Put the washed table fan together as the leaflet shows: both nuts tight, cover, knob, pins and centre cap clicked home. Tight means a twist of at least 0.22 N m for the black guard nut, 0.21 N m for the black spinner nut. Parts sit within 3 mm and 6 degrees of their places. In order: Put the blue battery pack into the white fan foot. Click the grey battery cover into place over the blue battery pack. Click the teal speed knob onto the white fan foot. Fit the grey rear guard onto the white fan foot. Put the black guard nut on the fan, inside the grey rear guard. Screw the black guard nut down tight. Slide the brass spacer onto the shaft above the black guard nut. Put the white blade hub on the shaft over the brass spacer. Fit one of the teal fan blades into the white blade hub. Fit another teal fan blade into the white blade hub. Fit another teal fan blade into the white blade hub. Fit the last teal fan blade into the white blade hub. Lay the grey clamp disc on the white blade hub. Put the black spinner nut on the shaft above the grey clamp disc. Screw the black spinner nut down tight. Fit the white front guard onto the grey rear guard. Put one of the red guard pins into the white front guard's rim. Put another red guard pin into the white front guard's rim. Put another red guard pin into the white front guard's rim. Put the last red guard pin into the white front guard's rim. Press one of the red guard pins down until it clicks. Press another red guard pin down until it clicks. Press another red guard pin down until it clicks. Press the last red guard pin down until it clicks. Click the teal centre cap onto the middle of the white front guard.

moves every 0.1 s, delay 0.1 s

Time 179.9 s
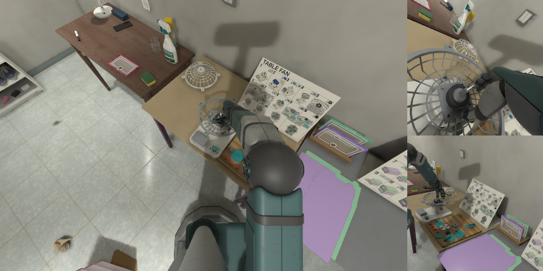C565 R529683365500600509501491600057t515510624i521582625m504583626e531573267 E590565

R480500492501497500500t502502500
R477500496500496500500
R478500503500496500500t504503500
R479500509499497500500t504505501
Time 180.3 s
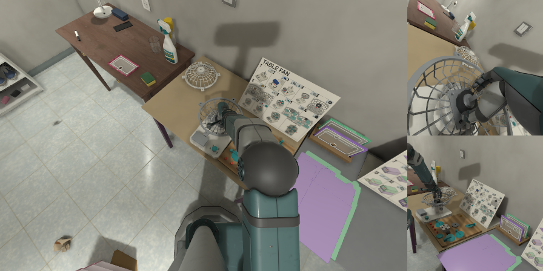C565 R521684363500599514497486599061t513507624i521583625m504583626e528572267 E590565

R484500501494498500500
R489499490487498500500t501506500
R494499488488499499500t499501500
Rt499499500
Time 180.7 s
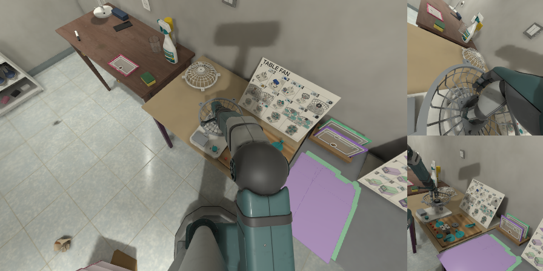C565 R515684362500600505493495600056t517512625i521583625m504583626e525573267 E590565

R500499499
hold
Rt499499500
R500500494494500500500
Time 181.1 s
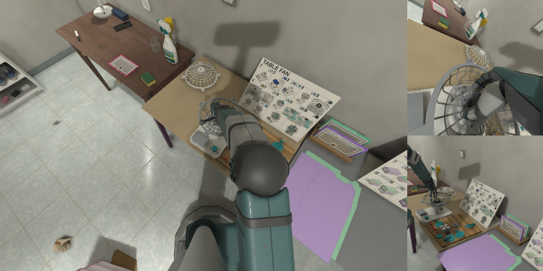C565 R514683361500600500492500600057t516511625i521583625m504583626e525572267 E590565

R500500487487500499500
R505500493488501499500
R512499504494502500500
R518500507499503500500
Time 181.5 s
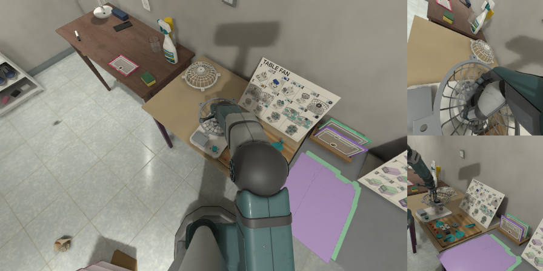C565 R515683358501599488493512599058t515510625i521583625m504585626e525573267 E590565

R520500504500503500500
R520500501500503500500m500497499
R521500499500504500500m499495499
R520500495500504500500i500499500
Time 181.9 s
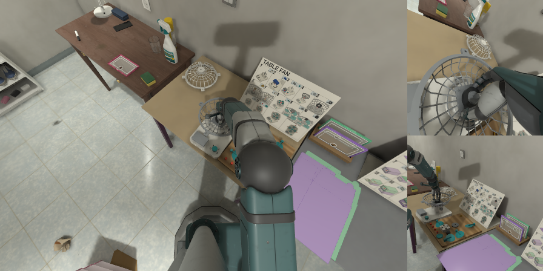C565 R522683360501599486497514599059t515510625i521584625m504585625e528574268 E590565

R520501491500503500500m500499500
R508501494503501500500i500496500m500501500
R494502501507499500500i500494500
R490502503506498500500i500493500
